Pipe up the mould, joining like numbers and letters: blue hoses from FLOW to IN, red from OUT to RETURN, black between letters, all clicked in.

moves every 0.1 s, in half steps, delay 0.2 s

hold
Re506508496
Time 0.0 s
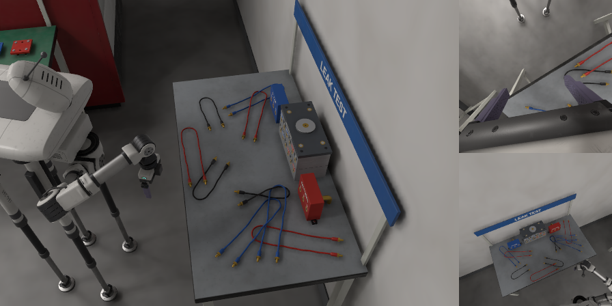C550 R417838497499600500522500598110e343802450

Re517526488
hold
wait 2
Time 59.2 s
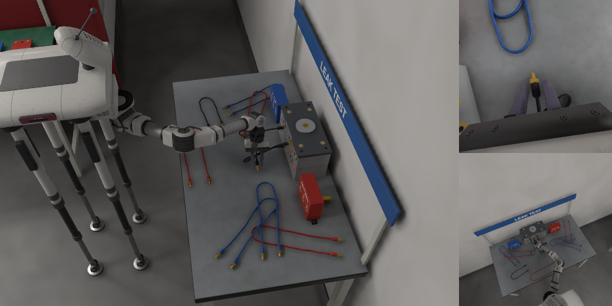C550 R523897567503591459400500494029e445826545

R501500503
R500500504500500500471
hold
hold
hold
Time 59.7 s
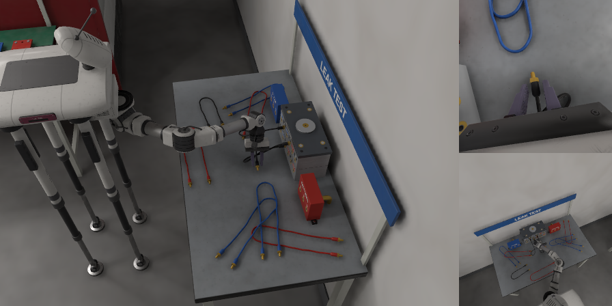C550 R523897568503591459400500494029e445826546

hold
hold
R499496502
R499476506500498500500
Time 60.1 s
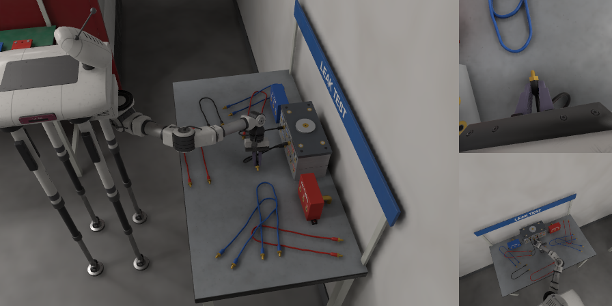C550 R523897568503591459400500494014e445825546

R501454512500494500500
R503440508498482495500
R508440502495468491500
R511460492493458488500
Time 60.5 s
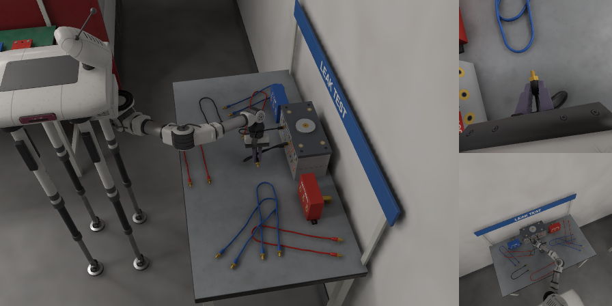C550 R523888569507591459401502488014e444821545

R513484486494452486500
R514498485496450485500
R513498482496452485500
R512498484499452484500
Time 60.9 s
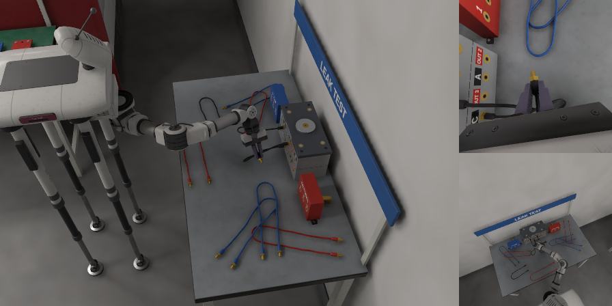C550 R526883566532587463414511451014e436816537

R512500484501452485500
R511500486502452483500
R511500487503452484500
R511500487505452485500
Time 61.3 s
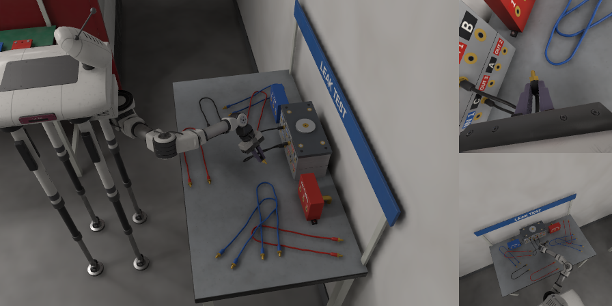C550 R529883564551582476435520427014e426817526

R509500486505452485500
R508500488507452486500
R507500490508452488500
R512504493510454489500
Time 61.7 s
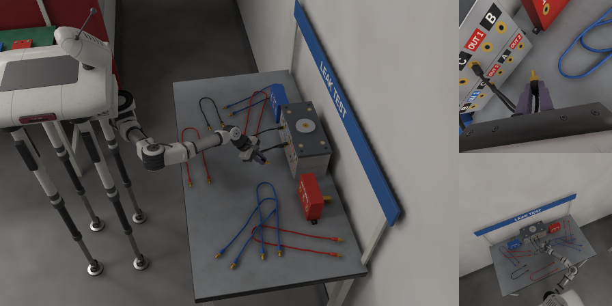C550 R531883561565576501467529410014e415823517

R521510497512454490500
R539522508512460490500
R553532519509468491500
R557536525504478495500
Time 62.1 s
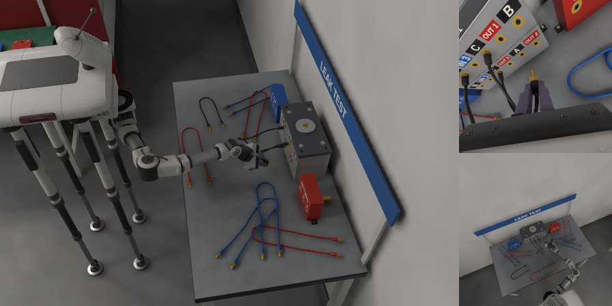C550 R536885561565570529500538407014e412836514

R550534524502486496500
R543528521501490498500
R534522517501494498500
R520512510
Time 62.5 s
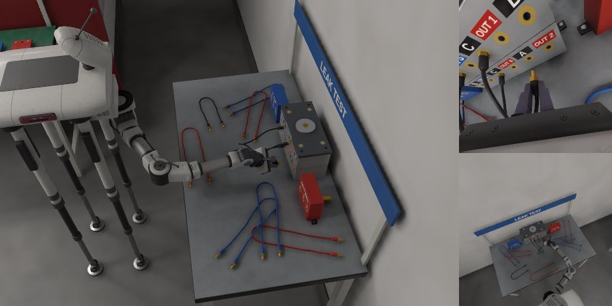C550 R547892566563567539513540409014e422847521

hold
hold
R498500499
hold
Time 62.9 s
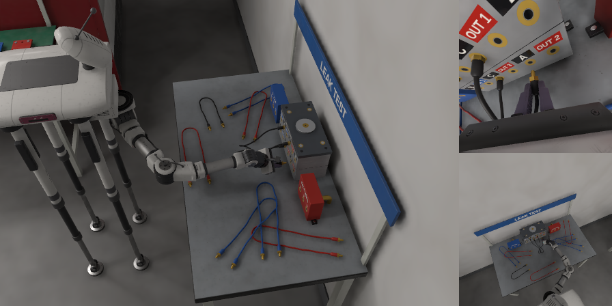C550 R549894567563567540514541410014e425849522

hold
R515498505
R530498508
R528500507
R519500502
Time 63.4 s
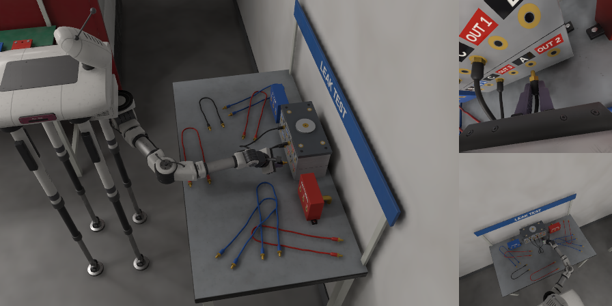C550 R553894568563567540514541410014e428849525

R514498503
R513500502
R508500502
hold
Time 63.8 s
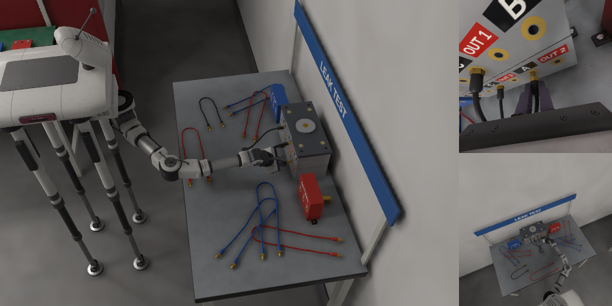C550 R556894569562567540514541410014e430849527

hold
R508500502
R511500501
R513500502
R514500503
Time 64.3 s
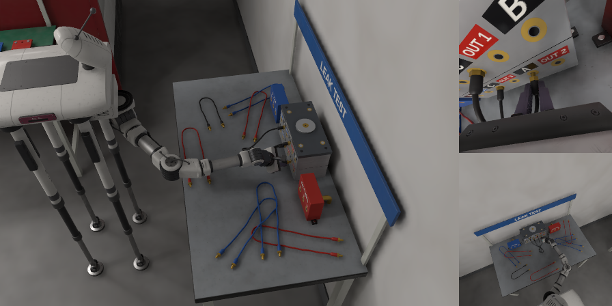C550 R556894569562568540514540410014e431849528

hold
hold
R517500502
R527500504501500498500
R531500504
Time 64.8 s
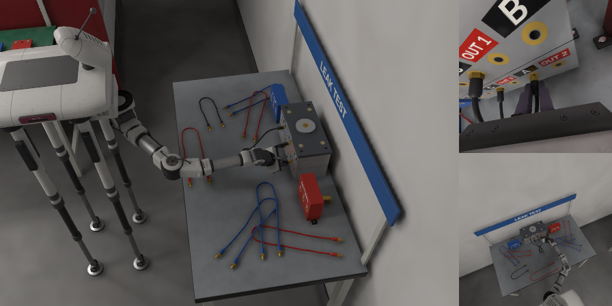C550 R557894569562568540514540410014e432849529

R535500506
R535500506
R527500504
R514500503
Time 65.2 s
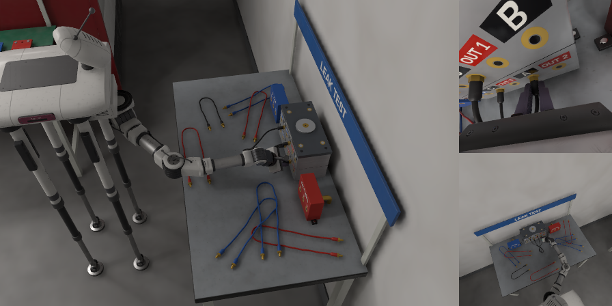C550 R559894569561569540514541410014e434850531

R504500500
R500500500
R497500501
R497498501
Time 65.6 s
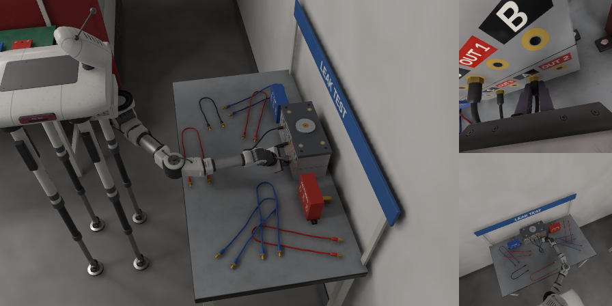C550 R559894569562567540514541410014e433850530

hold
hold
R496498500500500500515
hold
hold
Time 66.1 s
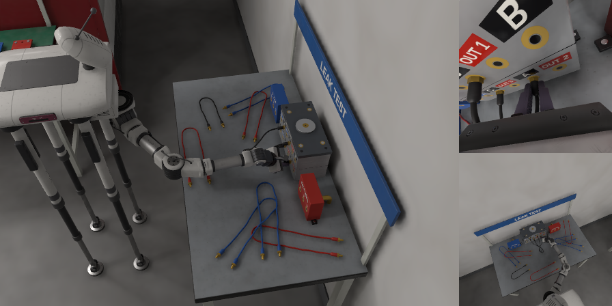C550 R559894569563567540514541410014e433850529

hold
hold
hold
R498490495
R490472484
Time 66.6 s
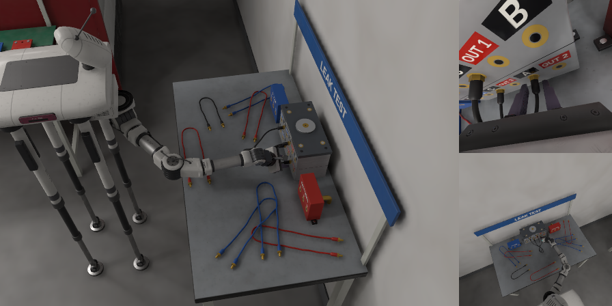C550 R558894569563567540514541410029e432849529

R480448473
R469426463
R461412461500502500500
R454408467497506501500
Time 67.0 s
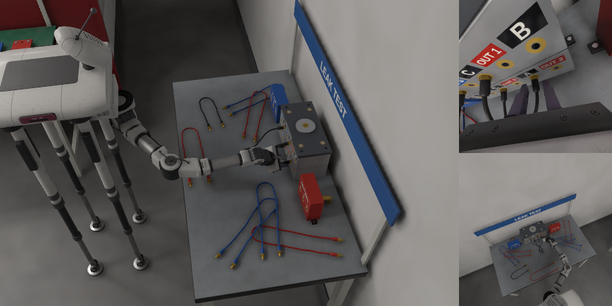C550 R555886565563567540514541410029e428844524

R458420491495518502500
R465448530491534500500
R471474559488544501500e489390513
R475492570489546504500e513420528
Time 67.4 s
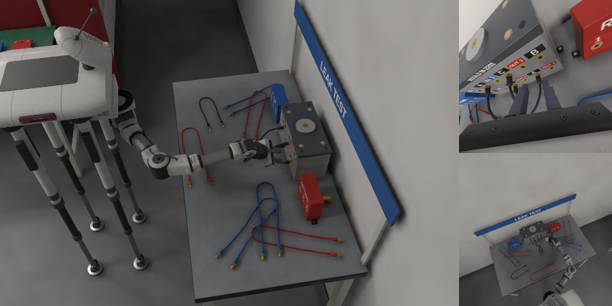C550 R546868560566568531504538408029e419827519

R479498572491546505500e534446541
R479500574491548505500e549454555
R476498577491552505500e563478562
R473498578490552506500e572490572
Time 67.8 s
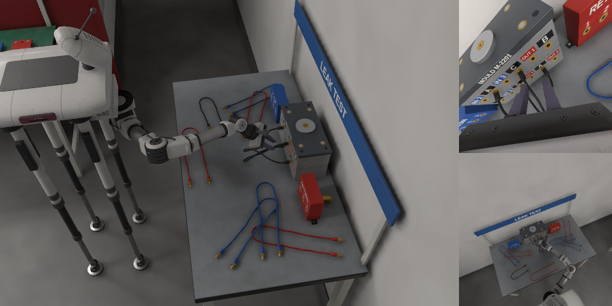C550 R540866575570571501472529409029e425813528

R473498578491552509500e574486587
R473498578491552509500e578504596
R470500581493552510500e575518601
R468502580494550513500e568514613
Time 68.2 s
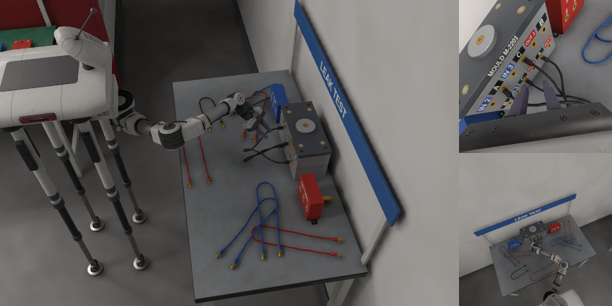C550 R534865594559574467434520427029e441812545

R467500582494550513500e555498625
R466498584494550513500e546500629
R464500583496550513500e539514626
R465512581497550514500e527514627
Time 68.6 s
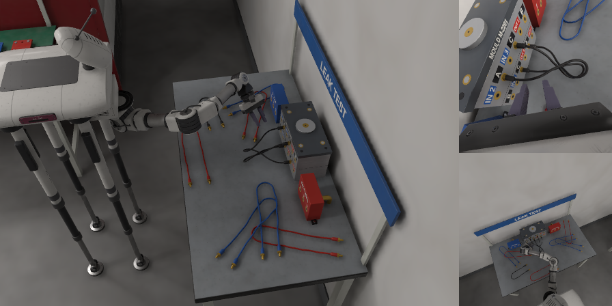C550 R528865610539575447413511452029e453813571

R471530573498546513500e516508623
R485556548498534508500e508516593
R498578523500522504500e508532557
R506588501501512503500e506532529
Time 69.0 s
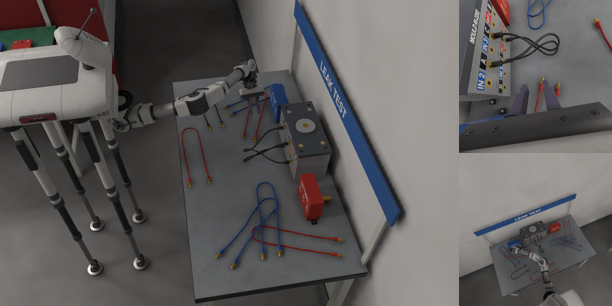C550 R521869626511576436401502486029e457816596

R508580493e506528514
R508562493
R505544494502500501500
R504522497
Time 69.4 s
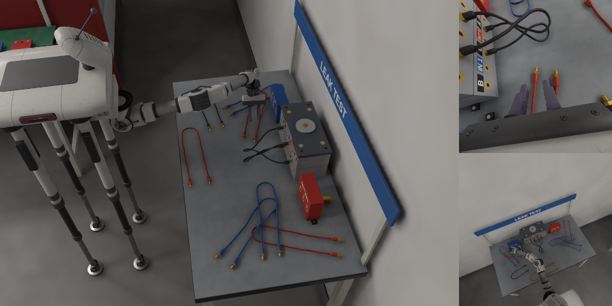C550 R522888627504576436400500494029e459823601

hold
hold
hold
R500512478
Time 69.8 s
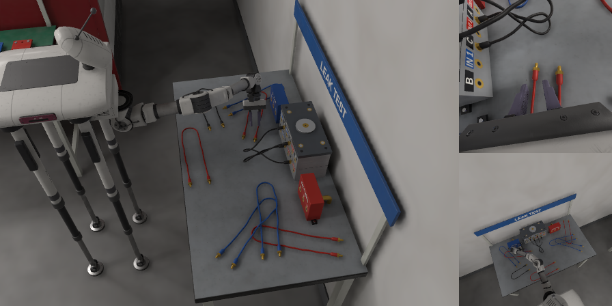C550 R523891626504577436400500494029e459825601

R500524458499502497500
R502530450
R500532458
R495528473
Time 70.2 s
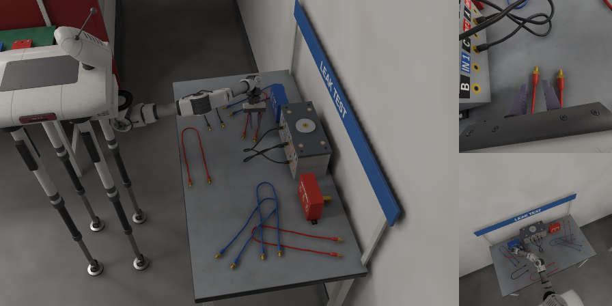C550 R523894620504576436400501494029e459825595

R492520489
R488512497
R487510498
R491514500
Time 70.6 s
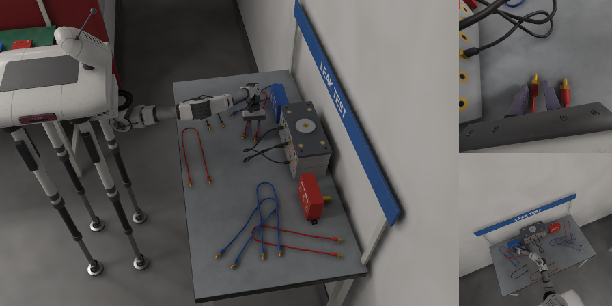C550 R521900616504576436400501495029e459826591

R497516501
R499512502
hold
hold
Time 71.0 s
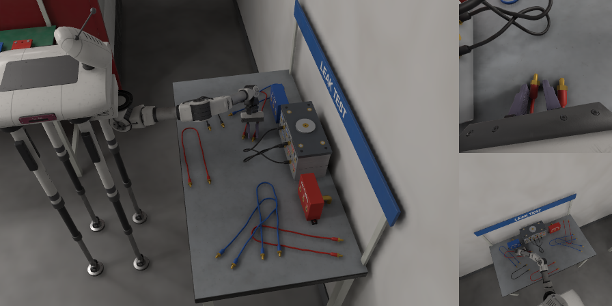C550 R520902615504576436400501495029e460827590

R502506501502500501489
hold
hold
hold
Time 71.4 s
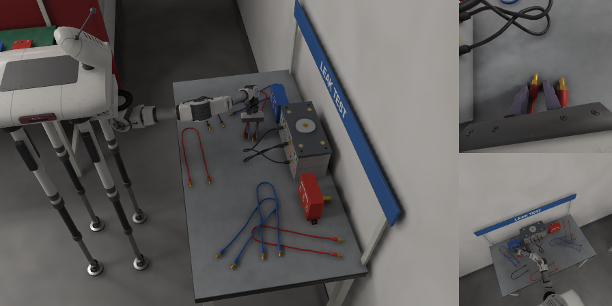C550 R520902615504576436400500495029e460827591

hold
R500506500500500500500
hold
hold
R500506500500500500491
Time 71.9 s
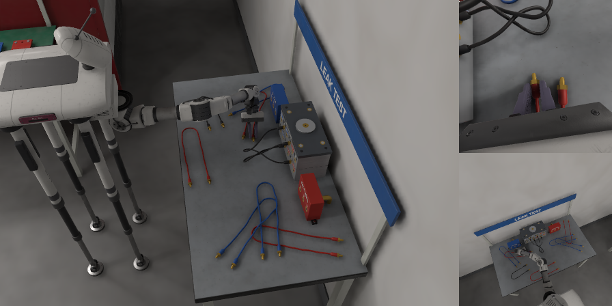C550 R520902616504576436400500495018e460827591

R500506500500500500491
R500506500500500500491
hold
R501506498502500501493
R501506498502500501493
R500498500502500501493
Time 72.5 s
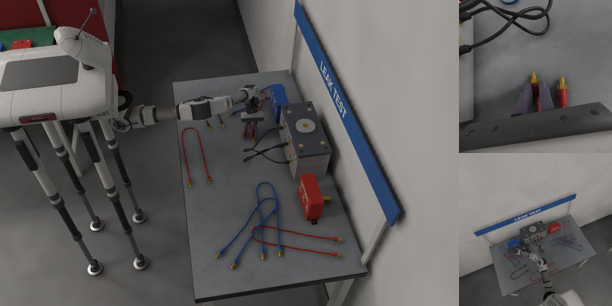C550 R520902616504576435400500495014e460827591

R499474502
R498442504
R494412508
R493400505500494500500
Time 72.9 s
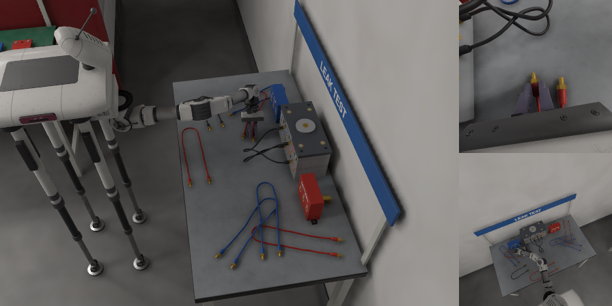C550 R520898616503577436400500495014e459824590

R499402484498482499500
R507416459498468499500
R513446437498458499500
R516474426497452501500
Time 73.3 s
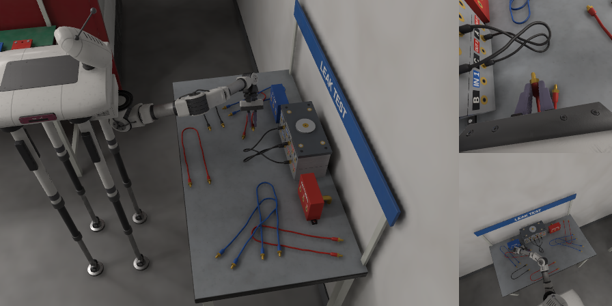C550 R520878614510576436401501485014e455810583

R519490420497448501500e463482393
R518492422498448499500e460506381
R518492422498448499500e455522378
R518490422498448499500e448532379
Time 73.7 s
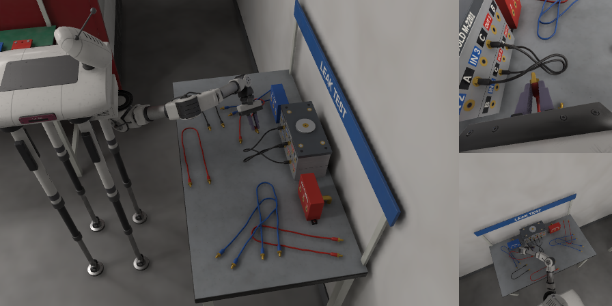C550 R523872598532576443413500451014e447805561

R515490423498448499500e440540384
R515490423499448497500e431530395
R515490423499448497500
R514490425498448499500
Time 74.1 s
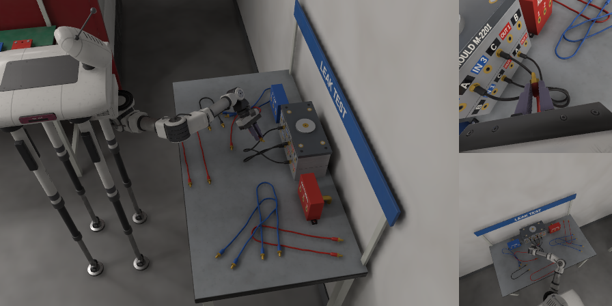C550 R527870582552575459439500421014e434812536

R513492426498448499500
R513494426498448499500
R513496426500448500500
R517502433501450498500
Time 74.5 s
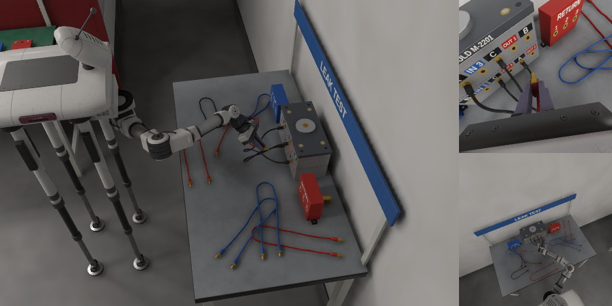C550 R530868566565574482473500404014e418815521

R532524449499458497500
R545546466499468497500
R546554487498480499500
R543554499
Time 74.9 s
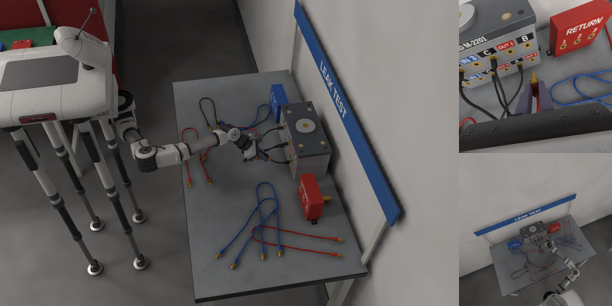C550 R536871553568573505507501400014e413825516

R539550506500496500500
R539550506
R539550506498498499500
R538550505498498499500
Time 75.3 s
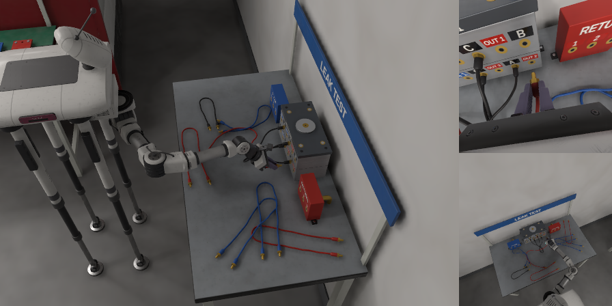C550 R546884553567573510514501401014e420833519

R531542504500498500500
R524530505
R513516502
hold
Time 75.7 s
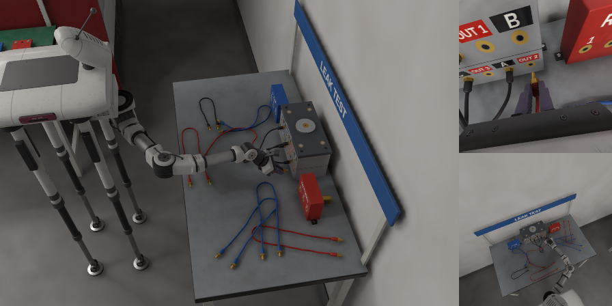C550 R553892554567573510515500401014e427839524

hold
hold
R507498503
R514498507
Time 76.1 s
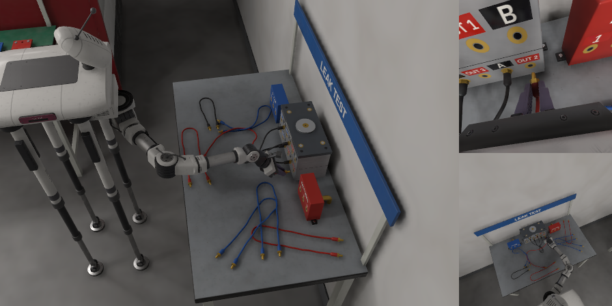C550 R554894554567573510515500401014e427840524

R514498507
R513498504
R514498503
R514500503
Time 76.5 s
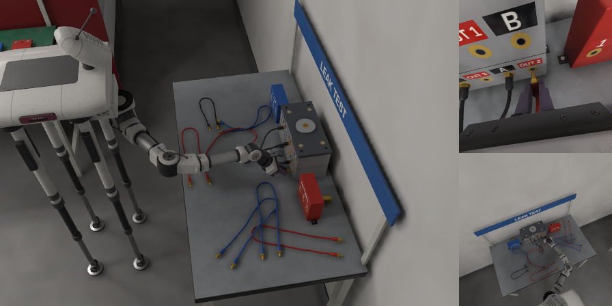C550 R557893555567573510515500401014e430840526

R514500503
R513500500
hold
R508500502
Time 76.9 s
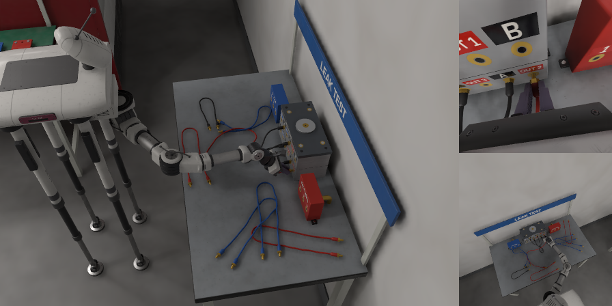C550 R559893556567574510515500401014e432840528

hold
hold
R521500503
R531500504
R533502505
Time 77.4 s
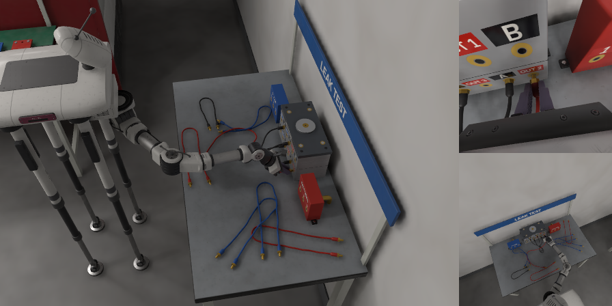C550 R560893556567574510515500401014e433841529

R538502505
R537502507
R527502504500500491500
R504506500500500500500
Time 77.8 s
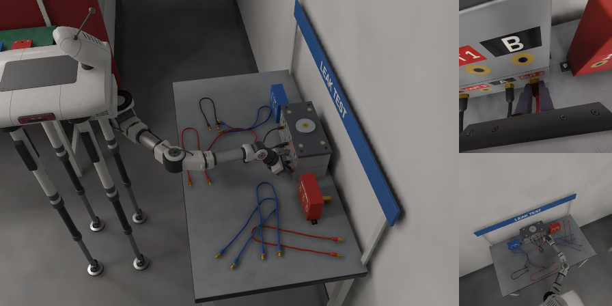C550 R561893556565575510515500401014e435841531

hold
hold
hold
hold
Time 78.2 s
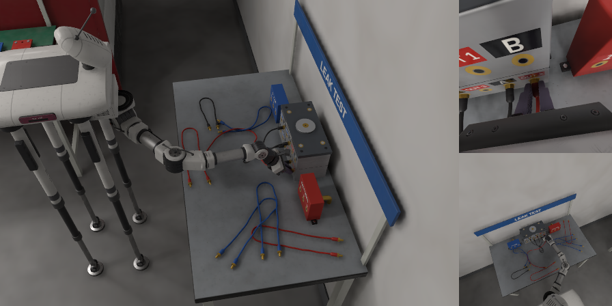C550 R561893556565576510515500401014e435841531

R500506500
R496506500
hold
hold
hold
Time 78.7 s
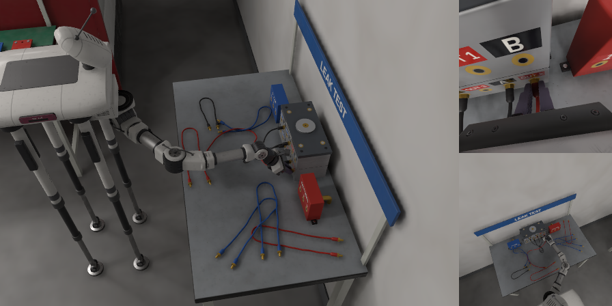C550 R561893556565575510515500401014e435841531

R500500500500500500500
hold
hold
hold
R498500499500500500515
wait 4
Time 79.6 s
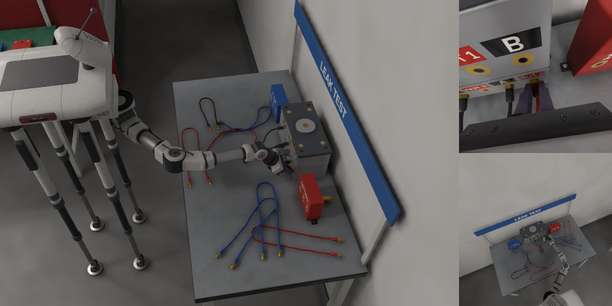C550 R561893556565575510515500401025e435841531

hold
R497492501
R489476499
R479452497499500502500
